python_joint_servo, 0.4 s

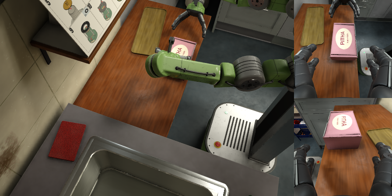R joints 19 -4 67 19 106 -129 30, 508 -121 890, -1 89 -46, 100 1 0, 126, tips 18 -81 142, 18 81 143, -18 80 143, -18 -80 143. L joints 20 -9 84 29 112 -150 60, 507 168 994, 1 -75 -67, -100 -2 0, 120, tips 18 68 146, 18 -68 146, -18 -68 146, -18 69 147. Torso joints 713. Base. Camera 342 874 1831, 19 -49 -85, -93 -37 0
right.servo_j([0.329, -0.062, 1.162, 0.328, 1.844, -2.256, 0.516])
right.gripper.move(0.126)
right.move_thumb(0.018, -0.081, 0.142)
right.move_index(0.018, 0.081, 0.143)
right.move_middle(-0.018, 0.080, 0.143)
right.move_ring(-0.018, -0.080, 0.143)
left.servo_j([0.357, -0.163, 1.468, 0.509, 1.957, -2.622, 1.048])
left.gripper.move(0.120)
left.move_thumb(0.018, 0.068, 0.146)
left.move_index(0.018, -0.068, 0.146)
left.move_middle(-0.018, -0.068, 0.146)
left.move_ring(-0.018, 0.069, 0.147)
torso.move(0.713)
base.move(0.000, 0.000, 0.000)

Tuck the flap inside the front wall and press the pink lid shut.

right.servo_j([0.335, -0.054, 1.169, 0.319, 1.845, -2.276, 0.526])
right.move_thumb(0.018, -0.081, 0.143)
right.move_index(0.018, 0.080, 0.144)
right.move_middle(-0.018, 0.081, 0.143)
right.move_ring(-0.018, -0.081, 0.143)
left.servo_j([0.355, -0.161, 1.465, 0.511, 1.955, -2.621, 1.045])
left.gripper.move(0.121)
left.move_thumb(0.018, 0.068, 0.147)
left.move_index(0.018, -0.068, 0.147)
left.move_middle(-0.018, -0.068, 0.147)
left.move_ring(-0.018, 0.068, 0.147)
